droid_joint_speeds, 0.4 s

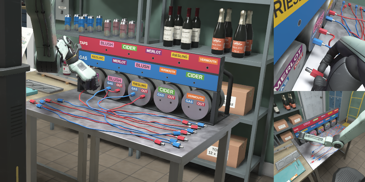R joints -34 27 71 -35 -99 128, 645 224 45, 37 13 -92, -1 -99 -14, 2, tips 23 40 129, 25 68 131, 8 54 76, -13 52 67. Torso joints 704. Base. Camera -859 -987 558, 82 51 -25, 54 -84 7

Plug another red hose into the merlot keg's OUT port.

[0.05, 0.03, -0.01, 0.03, 0.06, -0.19, 1.00, 0.000, 0.000, 0.000, 0.000, 0.000, 0.000, 0.000, 0.000, 0.000, 0.000, 0.000, 0.000, 0.000, 0.000, 0.000, 0.000]
